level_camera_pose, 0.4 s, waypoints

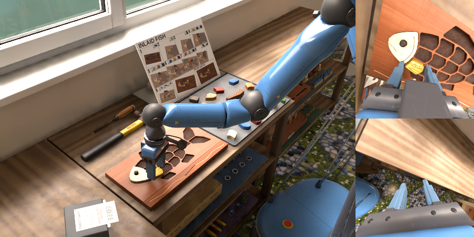R 667 676 1548, -19 88 44, 16 -42 89, 42. L -62 834 847, 0 100 0, 44 0 90, 54. Base. Camera 876, 1 59 81, 100 -1 0
R667669637481588544516458589042 L484709462500600500544500590054 B500500500

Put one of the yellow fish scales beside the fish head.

L486704465500600500542500591047
